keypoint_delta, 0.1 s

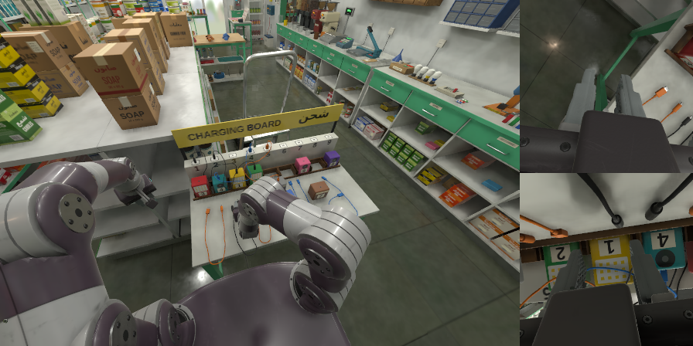R -83 722 452, -19 53 82, -97 3 -25, 50. L -417 539 353, -23 95 23, 72 1 69, 25. Base. Camera 773, 0 74 67, 100 0 0

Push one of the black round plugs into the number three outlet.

R496504508467497502472493484 L500500500 B500500500
